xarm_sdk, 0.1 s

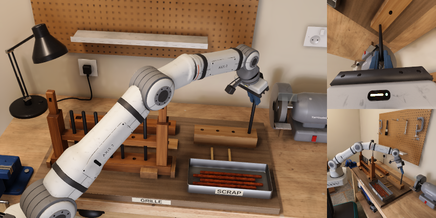R 729 -432 234, 36 -23 -91, 54 84 0, 12. Camera -455 -477 1001, 77 26 -58, 32 -95 1
arm.set_servo_cartesian([729.1, -431.6, 233.9, 180.0, 25.0, 147.2])
arm.set_gripper_position(90)

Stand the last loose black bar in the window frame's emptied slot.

arm.set_servo_cartesian([729.2, -431.6, 235.7, 180.0, 25.0, 147.2])
arm.set_gripper_position(3)
